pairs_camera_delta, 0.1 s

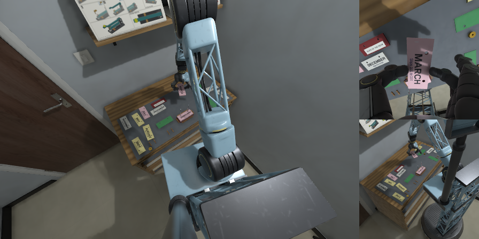R 16 -262 1028, 0 50 87, 99 -14 9, 46, tips 0 -37 159, 30 95 176, 0 33 160, -30 97 176. Base. Camera 1736, 0 -50 -86

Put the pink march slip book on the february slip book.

position x=+7 y=+30 z=-17 rotation rx=-0.5 ry=-11.8 rz=-20.3 grip=-15 thumb thumb_x=+0 thumb_y=+4 thumb_z=-1 index index_x=+0 index_y=+0 index_z=+0 middle middle_x=+0 middle_y=-6 middle_z=-2 ring ring_x=+0 ring_y=-1 ring_z=+0 | base forward=+0 left=+0 turn_left=+0.0
